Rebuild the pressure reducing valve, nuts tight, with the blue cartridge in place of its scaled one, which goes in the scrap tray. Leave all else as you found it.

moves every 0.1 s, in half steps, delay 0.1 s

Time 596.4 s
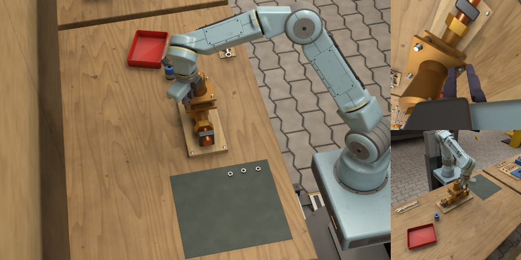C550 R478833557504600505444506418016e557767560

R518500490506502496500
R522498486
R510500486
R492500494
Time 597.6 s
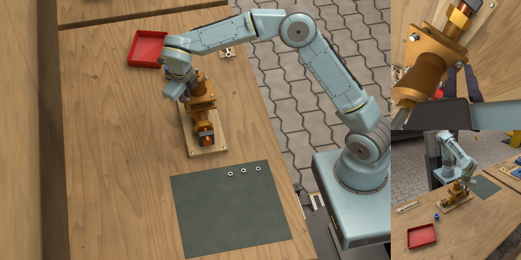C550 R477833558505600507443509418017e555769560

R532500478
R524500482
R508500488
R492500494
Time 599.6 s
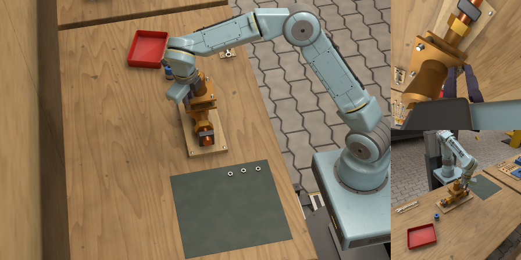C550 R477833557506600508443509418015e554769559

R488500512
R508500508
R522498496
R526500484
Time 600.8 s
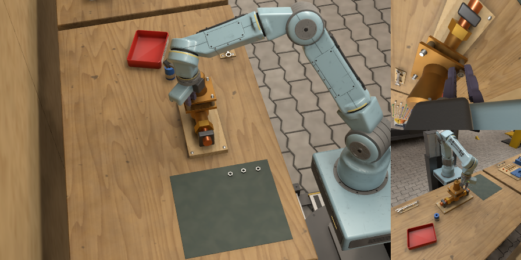C550 R480833555505600507443509418015e557766558

R488500502
R478500508
R470500514
R470500514
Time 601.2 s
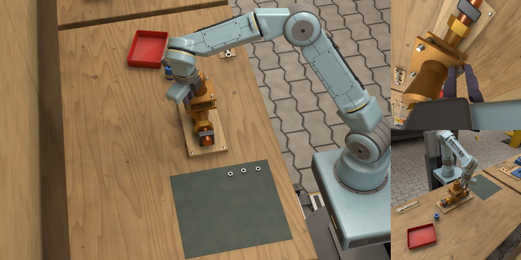C550 R477833557505600508443509418015e555768559

R480502512
R500500510
R518498502e516494508
R526500488
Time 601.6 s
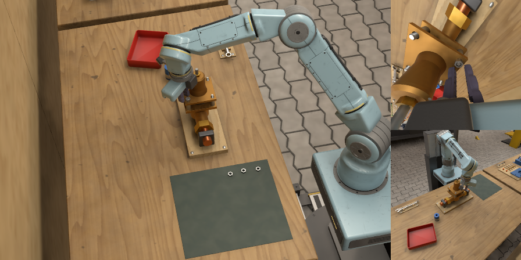C550 R476833559505600507444509418016e554769560

R530500480
R530498480
R516498486
R500498490
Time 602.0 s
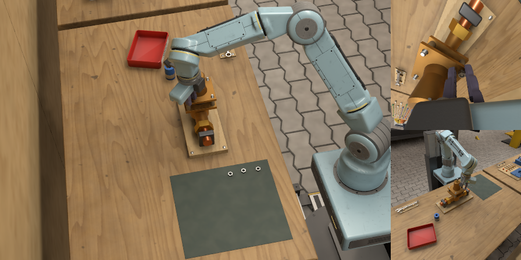C550 R481833555505600507443509418015e559766559

R482502500
R472502510
R466502520
R466502516
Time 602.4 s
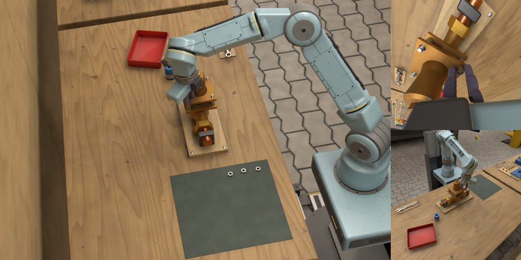C550 R478833557505600508443509418015e556768559

R482500512
R500500510
R518500502
R526500488
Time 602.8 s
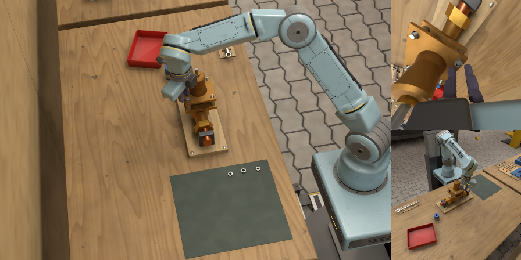C550 R476833559505600507444509418016e554769560

R530498480
R530498480
R516500486
R500500490
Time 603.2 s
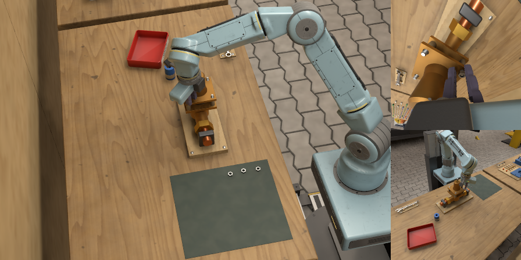C550 R481833555505600507443509418015e559766558

R482500500
R472498510
R466500520
R466502516
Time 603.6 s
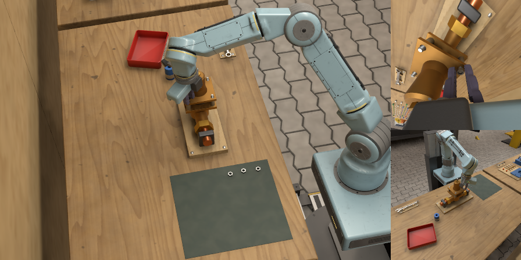C550 R477832557506600508443509418015e555768559

R482502512
R498500510
R518498502
R526500488
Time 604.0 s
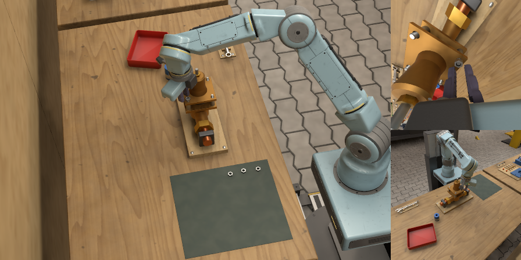C550 R476832559505600507443509418015e553770559

R532500478
R530500480
R516498486
R500498492
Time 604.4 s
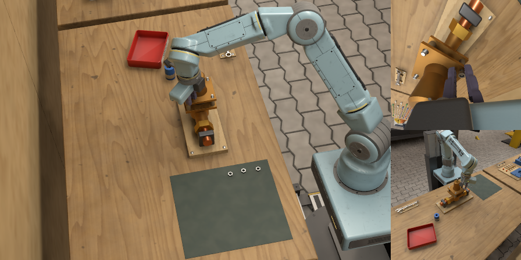C550 R481832555505600507443509418015e559765558

R484500500
R472502510
R466500518
R466502516
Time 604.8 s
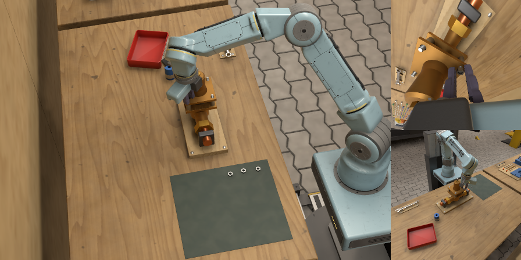C550 R477832557505600508443509418015e555768559

R482500512
R500500510
R518498502
R526500488e522484504
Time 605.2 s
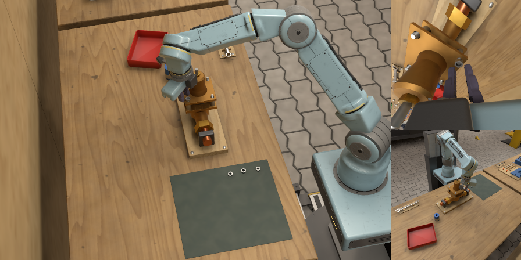C550 R476832559505600507444509418016e554769559

R530500480
R530500480
R516500484
R500498490
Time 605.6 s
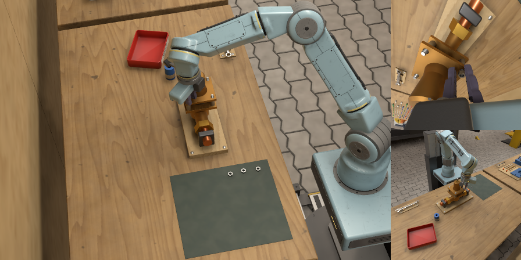C550 R481832555505600507443509418015e558766559

R482500500
R474500512
R466500520
R466502516
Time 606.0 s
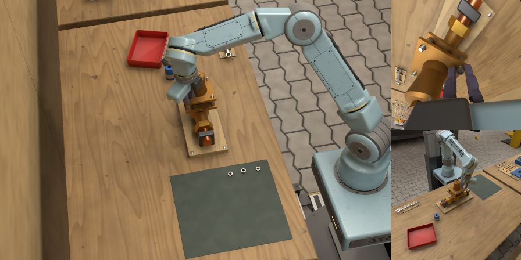C550 R477832557505600508443509418015e555768559

R484502508
R500500502
R508498502
hold
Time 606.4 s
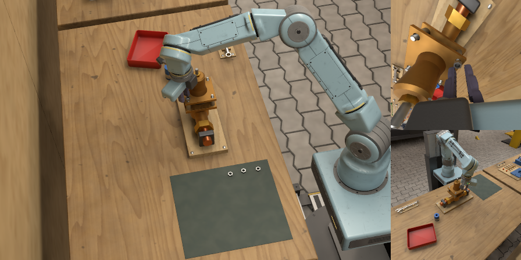C550 R476832558505600507444509418015e553769560

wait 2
R500500502
R504500504
R512500500
R520500490
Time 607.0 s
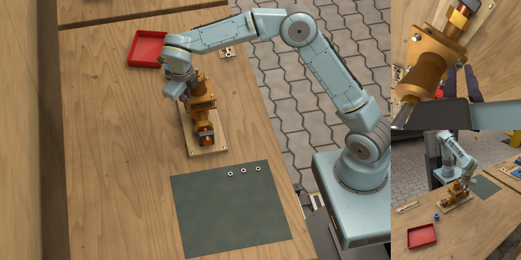C550 R476832559505600507443509418016e555768560

R528500484
R528500482
R516498486
R500500490
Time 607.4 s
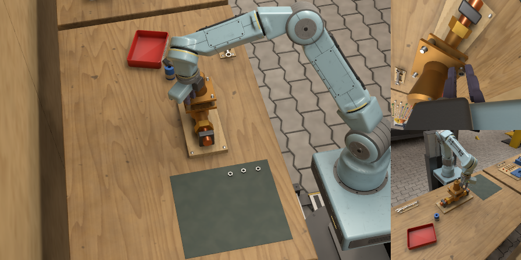C550 R481832555505600507443509418015e559765558

R484502500
R474500512
R466500520
R466500518
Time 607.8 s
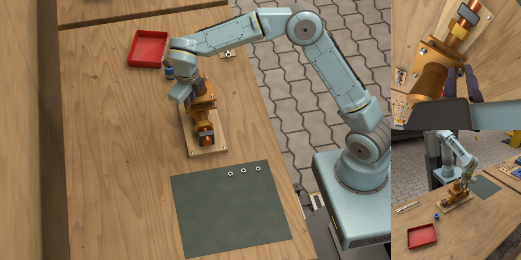C550 R479832556505600508443509418015e556767559

R482500514
R500500510
R518500500
R526500488
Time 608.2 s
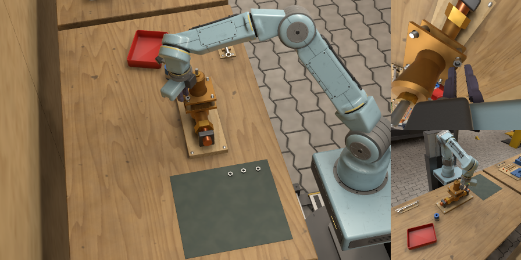C550 R476832559505600507443509418015e554769560

R530500480
R530498480
R514498490
R498500496
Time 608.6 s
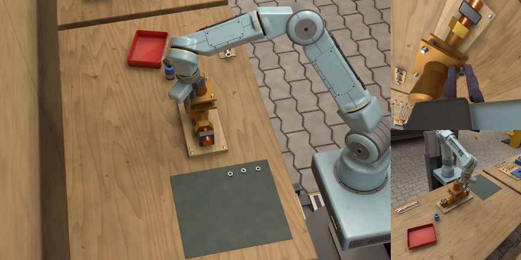C550 R481832555505600507443509418015e559765558

hold
R496500500
hold
hold
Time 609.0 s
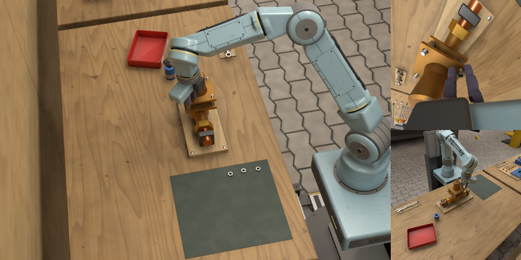C550 R480832555505600507444509418015e558766558

R502500500500500500503
R502500502500504500500
R494500508496522504500
R486500510492546508500
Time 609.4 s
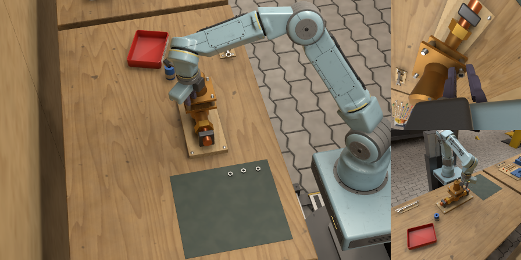C550 R481832555505600507443509419018e558766558

R492500506494572508500e502500504
R500500496500590506500e504494490
R504500492502598504500
R502500492500600504500
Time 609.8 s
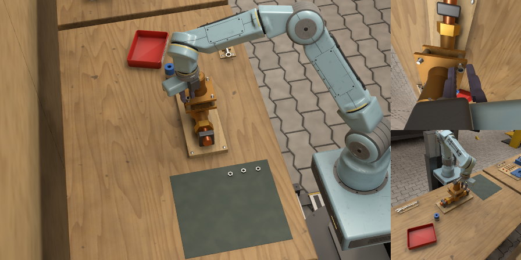C550 R479832556502600502406502465018e558765557

R502500492500602504500
R500500492500602502500
R496500492500606502500
R494500496500606502500
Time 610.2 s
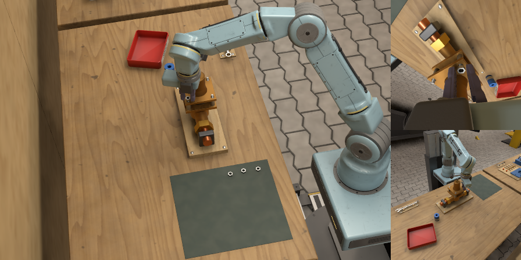C550 R479832554500600501409500541018e559763551

R494500498500584500490
R496500500500544500500
R498500502500494500500
R502500502500442500500e502504520
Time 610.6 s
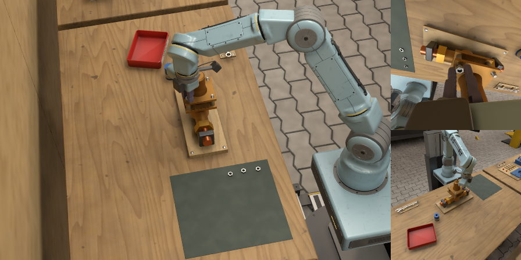C550 R478832554500600500438500579013e558763549

R502500504500408498500
R502500504500400498500
R500500504500400498490
R500500506500398498500
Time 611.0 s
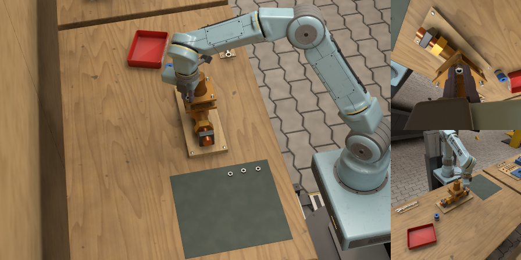C550 R479832555501600501403500524012e558764554

R498500504500398496500
R498500504500398496500
R496500504498398498500
R496500502498400498500e498514528
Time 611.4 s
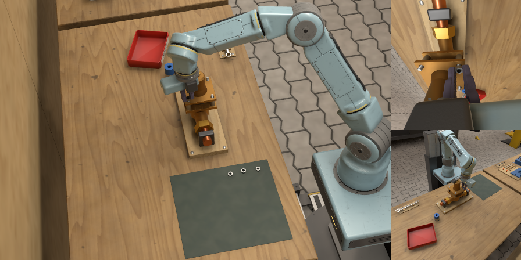C550 R478832556501600503414503449012e558766558

R496500502498420498500
R498500500498460498500
hold
hold
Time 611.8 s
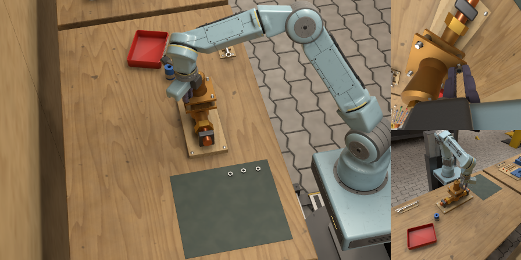C550 R478832556501600503446503416012e557768561

R500500500500500498510
R502500502500508500506
R504500500500542500500
R508500498502580502500
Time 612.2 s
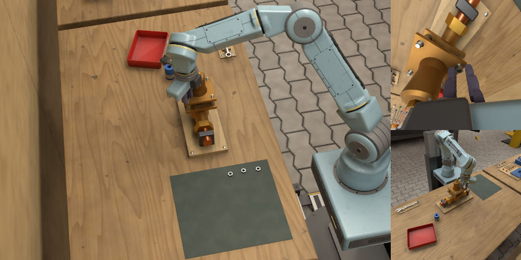C550 R478832556501600503441503419018e558767561

R506500496502598502500
R506498494502600502500
R502500494500600502500
R502500492500602504500
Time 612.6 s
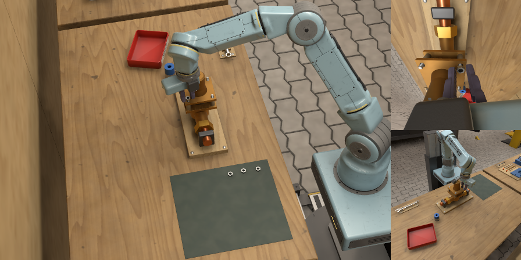C550 R479832556502600502405502470018e558765557

R500502494500604504500
R498500492500604502500e500494484
R496500492500604502500
R494500496500604500500
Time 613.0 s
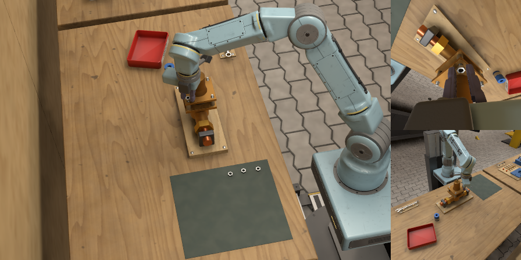C550 R479832554500600500416500555018e558763551

R494500496500590500490
R496500500500548500500
R498500504500498500500
R502500502500444500500
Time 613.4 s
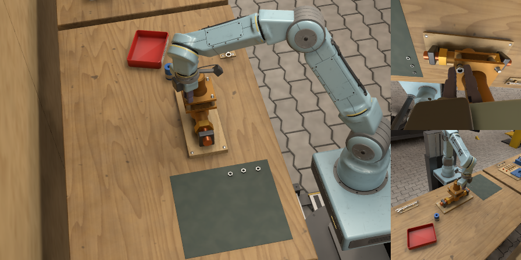C550 R478832554500600500453500588013e557763549

R502498504500408500500
R502498504500396498500
R502498504500398498500
R500496504500396498500e502508526
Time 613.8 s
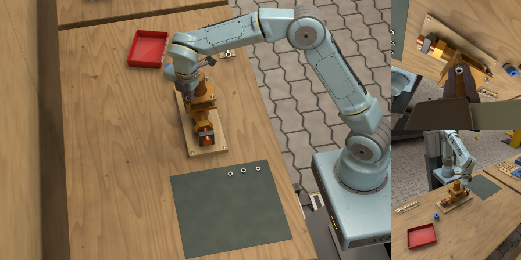C550 R479832555501600501409500541012e558764553

R500496504500396498500
R498500504500398498500
R498500504500396496500
R496498504498398496500
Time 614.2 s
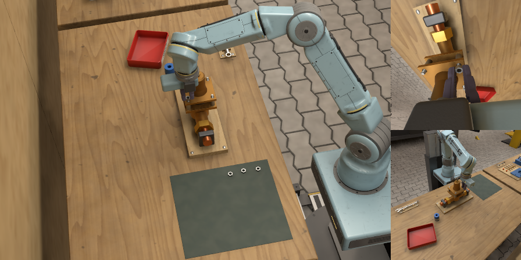C550 R478831556501600502407502464012e558766558

R496498504498402498500
R498500504498434498500
R500500500498474500500
hold
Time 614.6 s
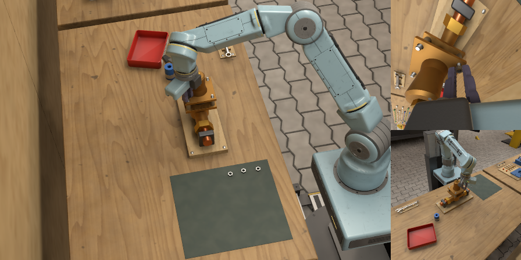C550 R478831556502600503443503418012e557767560

R500500502500500500500
hold
R500500500
R506484494
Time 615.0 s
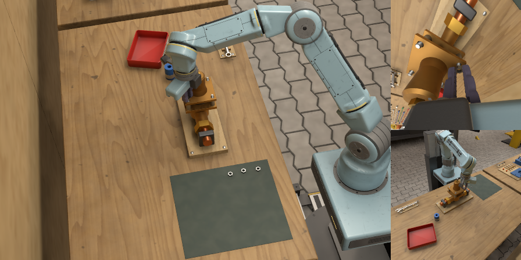C550 R478831556502600502443503418012e557767560

R510468486
R530474466e530476486
R552494442e546466480
R566518426
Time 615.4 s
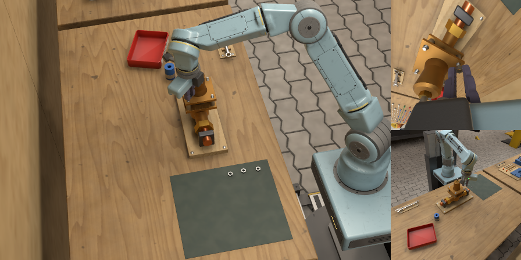C550 R483827551502600502443503418012e564762557

R570538418498500500500
R572552418
R572554420498500502500
R572554420
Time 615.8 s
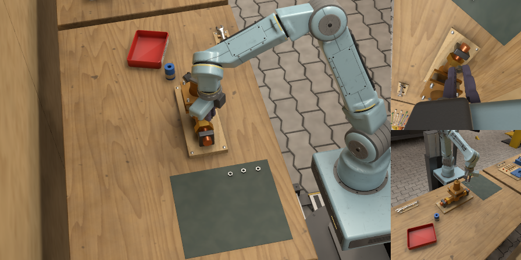C550 R498836533501600502443502418012e573755549

R572554420
R570558422498500500500
R568564424
R560574434
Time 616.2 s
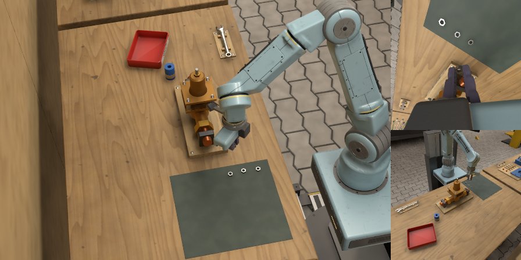C550 R514849516501600501443501418012e576752542

R548580446
R532572464
R514554484498500502500
R504536496
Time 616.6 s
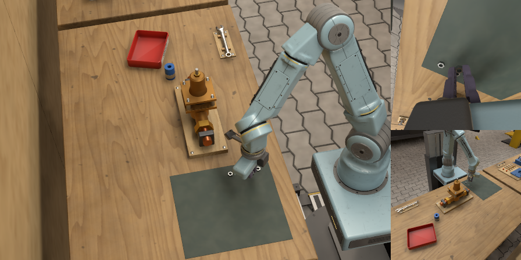C550 R524865506501600501443501418012e568755540

R500522500
R500510500
hold
hold
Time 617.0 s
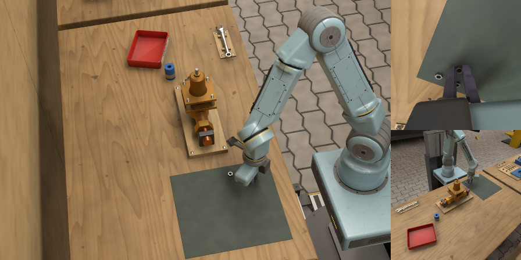C550 R524868506500600500443500418012e566756540

hold
R498502500500500500510
R498502500500500500509
hold
hold
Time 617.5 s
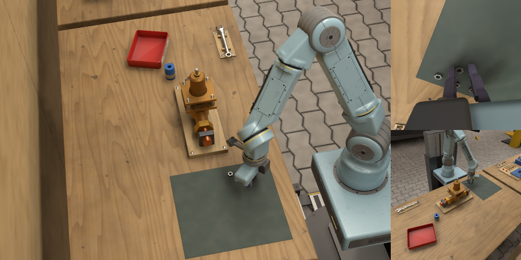C550 R524868506500600500443499418021e566756540

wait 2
R502500502
R504494504
R502474504
R500448502502502498539
R496422506500508500500
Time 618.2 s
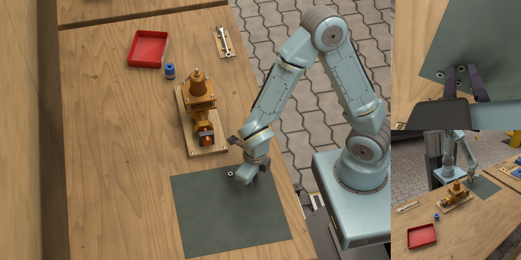C550 R524865506500600500443500418021e571754540

R488404516500520500500
R472404540500550500500
R454414562500580500500
R446418576500596498500
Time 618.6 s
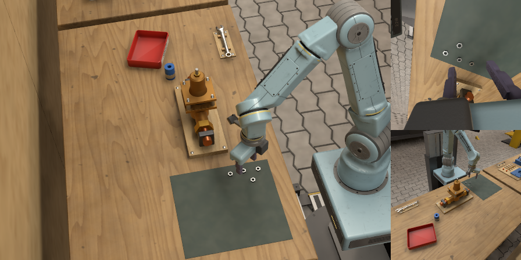C550 R520845512500600500423500436060e585749536

R444418578500600498500
R442420580502602500500e490506518
R444420580502600500500
R444422580502600500500
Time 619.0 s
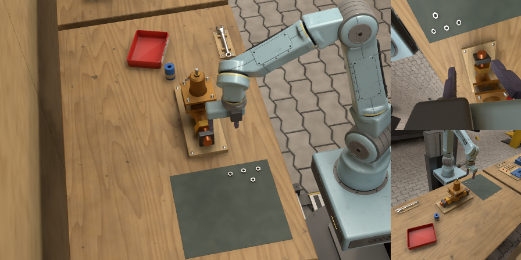C550 R507826529500600500400500508060e583750539

R442422580502600500500
R442422580502600500500
R444424580502600498500
R448432572500592498500
